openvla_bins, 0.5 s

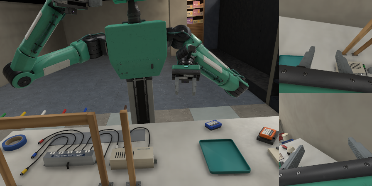R -184 -301 638, 66 29 -69, -75 15 -64, 110. L 176 -6 756, -16 80 -58, -98 -5 20, 52. Camera 589, -9 -92 -37

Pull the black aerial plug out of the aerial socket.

128 128 128 128 128 128 255 113 144 142 130 122 125 121
